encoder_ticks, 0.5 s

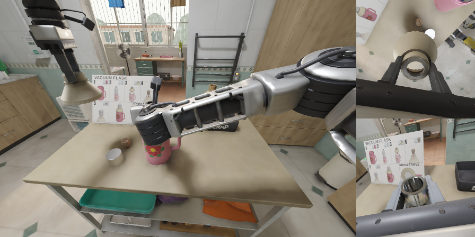R joints 107 -1 -105 103 26 -75 -75, 501 146 244, 90 33 -27, 34 -94 0, 40. L joints 141 42 -130 62 122 -105 129, 479 375 352, 0 0 -100, -88 -47 0, 53. Torso joints 350. Base. Head 6 33. Camera 129 10 444, 83 9 -55, 11 -99 0
3271,2036,848,3215,2345,1197,1197,40,3652,2530,568,2755,3437,850,3517,53,350,0,0,2048,2118,2426

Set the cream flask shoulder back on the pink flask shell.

3257,2033,836,3213,2330,1196,1207,25,3652,2530,568,2755,3437,850,3517,40,351,0,0,2048,2118,2425
